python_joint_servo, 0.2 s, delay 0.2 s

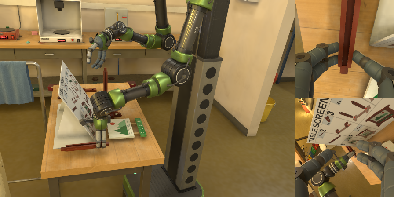R joints -14 -23 133 -142 38 -36, 456 -49 316, 51 37 -78, -62 -47 -63, 38, tips 0 -28 145, 12 27 147, -12 27 147. L joints 7 7 76 35 -93 71, 486 217 42, 2 6 -100, -16 -98 -6, 16, tips 0 18 144, 12 -15 146, -12 -15 146. Torso joints 780. Base. Camera 704 1096 721, -39 -81 -45, -91 40 8
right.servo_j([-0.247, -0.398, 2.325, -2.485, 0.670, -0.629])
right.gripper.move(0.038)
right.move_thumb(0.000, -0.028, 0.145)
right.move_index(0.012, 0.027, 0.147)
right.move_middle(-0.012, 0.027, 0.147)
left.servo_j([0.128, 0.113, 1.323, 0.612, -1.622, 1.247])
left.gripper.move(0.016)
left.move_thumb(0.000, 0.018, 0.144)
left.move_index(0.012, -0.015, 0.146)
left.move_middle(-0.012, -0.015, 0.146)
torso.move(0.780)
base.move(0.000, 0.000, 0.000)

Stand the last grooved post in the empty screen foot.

right.move_thumb(0.000, -0.028, 0.146)
right.move_index(0.012, 0.027, 0.146)
left.servo_j([0.069, 0.064, 1.483, 0.396, -1.647, 1.137])
left.gripper.move(0.001)
left.move_thumb(0.000, -0.008, 0.131)
left.move_index(0.012, 0.007, 0.137)
left.move_middle(-0.012, 0.006, 0.137)
